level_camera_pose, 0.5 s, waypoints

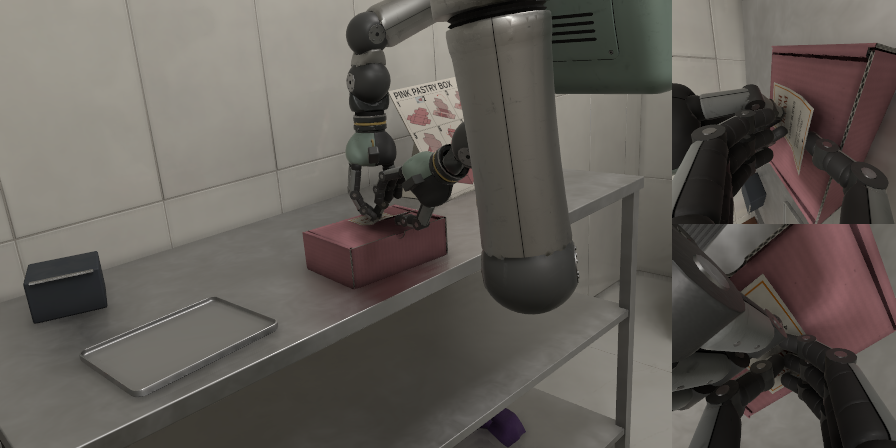R 36 320 1130, -5 100 -2, -100 -5 -8, 0, tips 0 -8 145, 23 4 146, 0 6 147, -23 2 146. L 74 302 1082, -51 54 68, 32 84 -43, 28, tips 0 28 144, 23 -18 146, 0 -18 147, -23 -17 146. Base. Camera 1214, -3 29 96, 99 10 0
R509580532495600498400495492000t500500500i500500500m500500500r500500500 L519576520449554568532584457028t500500500i500500500m500500500r500500500 B500500500

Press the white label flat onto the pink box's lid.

R509583532t500516492i500493497m500490496r500494497 L519576520449554567532584457022t500493501i500499500m500499501r500500501
